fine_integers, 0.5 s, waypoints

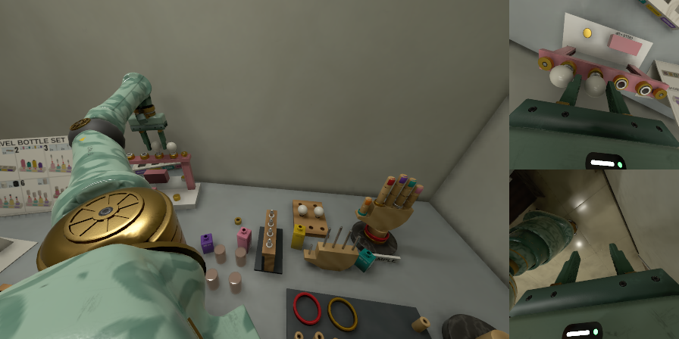R 332 -377 144, -1 0 -100, 51 -86 0, 54. L 140 813 244, 1 -2 -100, -91 42 -2, 46. Base. Head 58 34. Camera 124 75 564, 44 70 -56, 85 -53 0
33153,-37715,14355,-30255,-8337,87,5448,13965,81306,24373,-16964,26435,-305,4557,0,0,0,10114,5941

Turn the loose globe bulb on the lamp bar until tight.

33152,-37748,14345,-30253,-8335,84,5448,14025,81323,24325,-27471,15436,-462,4557,-4,-4,2,10085,5946
